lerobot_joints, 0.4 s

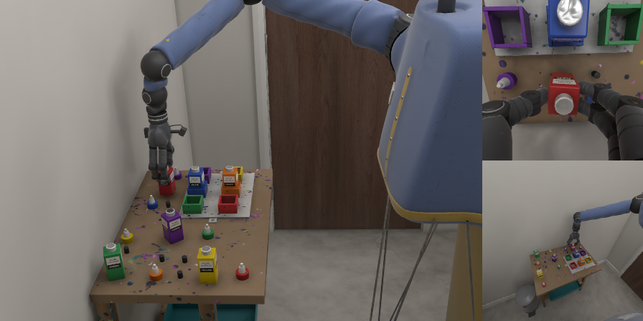R joints 107 35 -124 94 -64 13 64, 825 -250 86, 0 3 -100, 10 99 3, 36, tips 0 -29 175, 15 30 177, -15 29 177. Torso joints 724. Base. Camera 412 1325 946, 9 -88 -46, -100 -7 -6
{"j1.pos": 107.3, "j2.pos": 35.2, "j3.pos": -123.7, "j4.pos": 94.3, "j5.pos": -64.2, "j6.pos": 13.1, "j7.pos": 63.5, "grip.pos": 23, "thumb_x.pos": 0.0, "thumb_y.pos": -28.7, "thumb_z.pos": 175.0, "index_x.pos": 15.2, "index_y.pos": 29.8, "index_z.pos": 176.8, "middle_x.pos": -15.2, "middle_y.pos": 29.4, "middle_z.pos": 177.2, "t1.pos": 723.6, "forward.pos": 0.0, "left.pos": 0.0, "turn_left.pos": 0.0}

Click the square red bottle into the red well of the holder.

{"j1.pos": 113.8, "j2.pos": 35.9, "j3.pos": -123.7, "j4.pos": 100.6, "j5.pos": -66.4, "j6.pos": 16.4, "j7.pos": 52.8, "grip.pos": 14, "thumb_x.pos": 0.0, "thumb_y.pos": 3.2, "thumb_z.pos": 161.9, "index_x.pos": 15.2, "index_y.pos": 3.9, "index_z.pos": 167.9, "middle_x.pos": -15.2, "middle_y.pos": 2.6, "middle_z.pos": 168.2, "t1.pos": 724.2, "forward.pos": 0.0, "left.pos": 0.0, "turn_left.pos": 0.0}
